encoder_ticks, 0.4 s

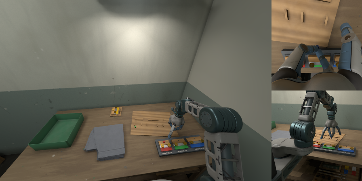R joints 88 -80 31 95 0 53 128, 479 -232 89, 1 0 -100, -73 -69 0, 0, tips 0 -7 157, 98 0 156, 0 7 157, -98 0 155. Torso joints 575. Base. Camera 29 152 770, 85 -10 -52, -12 -99 0
3054,1143,2403,3132,2049,2652,3500,0,0,-7,157,98,0,156,0,7,157,-98,0,155,575,0,0,2048

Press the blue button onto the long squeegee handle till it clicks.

3171,1184,2424,3102,2047,2666,2969,0,0,13,143,98,0,156,0,-24,133,-99,0,156,576,0,0,2048
